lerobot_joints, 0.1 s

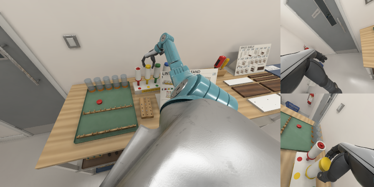R joints 24 59 33 60 61 -91 -46, 381 -679 234, -1 3 -100, 99 11 -1, 53, tips 15 13 124, 21 80 125, 5 81 126. L joints 104 56 -50 98 78 -109 35, 458 334 529, 0 0 -100, -100 0 0, 96, tips 15 12 123, 21 -106 124, 4 -106 125. Torso joints 420. Base. Head -58 46. Camera 78 -68 618, 37 -59 -72, -85 -53 0
{"right_j1.pos": 24.2, "right_j2.pos": 59.2, "right_j3.pos": 33.5, "right_j4.pos": 60.4, "right_j5.pos": 60.6, "right_j6.pos": -91.4, "right_j7.pos": -46.1, "right_grip.pos": 55, "right_thumb_x.pos": 15.4, "right_thumb_y.pos": 12.8, "right_thumb_z.pos": 124.0, "right_index_x.pos": 21.0, "right_index_y.pos": 80.3, "right_index_z.pos": 125.4, "right_middle_x.pos": 4.5, "right_middle_y.pos": 80.5, "right_middle_z.pos": 125.6, "left_j1.pos": 104.4, "left_j2.pos": 55.9, "left_j3.pos": -50.2, "left_j4.pos": 97.8, "left_j5.pos": 77.8, "left_j6.pos": -109.3, "left_j7.pos": 34.9, "left_grip.pos": 100, "left_thumb_x.pos": 15.1, "left_thumb_y.pos": 12.0, "left_thumb_z.pos": 123.1, "left_index_x.pos": 21.2, "left_index_y.pos": -105.7, "left_index_z.pos": 124.2, "left_middle_x.pos": 4.1, "left_middle_y.pos": -106.2, "left_middle_z.pos": 125.3, "t1.pos": 419.6, "forward.pos": 0.0, "left.pos": 0.0, "turn_left.pos": 0.0, "pan.pos": -58.1, "tilt.pos": 45.8}

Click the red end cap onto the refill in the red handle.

{"right_j1.pos": 25.0, "right_j2.pos": 59.9, "right_j3.pos": 33.1, "right_j4.pos": 60.4, "right_j5.pos": 60.8, "right_j6.pos": -92.0, "right_j7.pos": -45.7, "right_grip.pos": 55, "right_thumb_x.pos": 15.5, "right_thumb_y.pos": 12.9, "right_thumb_z.pos": 124.0, "right_index_x.pos": 21.1, "right_index_y.pos": 80.6, "right_index_z.pos": 125.4, "right_middle_x.pos": 4.4, "right_middle_y.pos": 81.2, "right_middle_z.pos": 125.5, "left_j1.pos": 104.4, "left_j2.pos": 55.9, "left_j3.pos": -50.2, "left_j4.pos": 97.8, "left_j5.pos": 77.8, "left_j6.pos": -109.3, "left_j7.pos": 34.9, "left_grip.pos": 100, "left_thumb_x.pos": 15.1, "left_thumb_y.pos": 12.0, "left_thumb_z.pos": 123.1, "left_index_x.pos": 21.2, "left_index_y.pos": -105.7, "left_index_z.pos": 124.2, "left_middle_x.pos": 4.1, "left_middle_y.pos": -106.2, "left_middle_z.pos": 125.3, "t1.pos": 419.6, "forward.pos": 0.0, "left.pos": 0.0, "turn_left.pos": 0.0, "pan.pos": -58.1, "tilt.pos": 45.8}
